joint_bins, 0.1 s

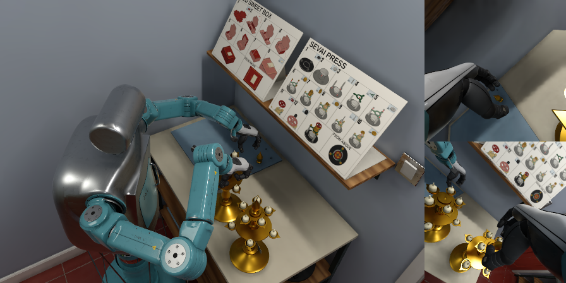R joints 110 32 -72 112 82 -85 50, 451 -53 422, 0 0 -100, 85 52 0, 30, tips 15 15 107, 16 78 107, 6 43 74. L joints 56 48 -42 118 36 -102 71, 515 280 240, 3 -6 -100, -89 -46 0, 48, tips 15 -16 124, 24 -78 125, 6 -78 125. Torso joints 328. Base. Camera 415 -789 1347, -4 71 -71, 100 5 -1

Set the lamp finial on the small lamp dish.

128 128 128 128 128 128 128 81 128 128 128 128 128 128 128 128 128 128 124 127 121 123 123 136 127 128 128 128 128 128 128 128 128 128 128 128 128 128
